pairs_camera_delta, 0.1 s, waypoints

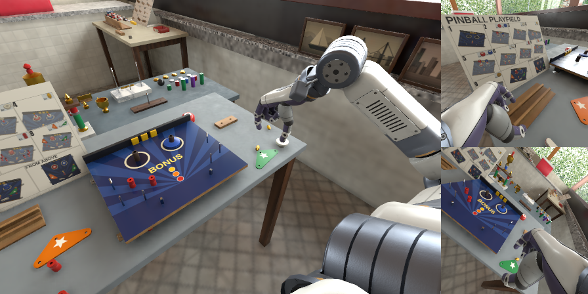R 129 -41 558, 0 76 65, -71 -46 54, 38, tips 15 11 125, 15 83 126, 6 43 74, -10 40 66, -22 39 60. L -624 224 444, 54 48 69, 32 64 -69, 33, tips 15 -13 124, 15 -80 125, 7 -44 74, -10 -40 66, -21 -39 59. Base. Head -39 40. Camera 1336, 0 -76 -65

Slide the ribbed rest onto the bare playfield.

R: position x=+0 y=+0 z=+0 rotation rx=+0.0 ry=+0.0 rz=+0.0 grip=+1 thumb thumb_x=+0 thumb_y=+0 thumb_z=+0 index index_x=+0 index_y=+0 index_z=+0 middle middle_x=+0 middle_y=+0 middle_z=+0 ring ring_x=+0 ring_y=+0 ring_z=-1 little little_x=+0 little_y=+0 little_z=+0 | L: position x=-30 y=+10 z=-4 rotation rx=+0.4 ry=-13.2 rz=-17.4 grip=+1 thumb thumb_x=+0 thumb_y=+0 thumb_z=+0 index index_x=-1 index_y=+0 index_z=+0 middle middle_x=+0 middle_y=-1 middle_z=+0 ring ring_x=+0 ring_y=+0 ring_z=+0 little little_x=+0 little_y=+0 little_z=+0 | base forward=+0 left=+0 turn_left=+0.0 | head pan=+0.4 tilt=-0.1
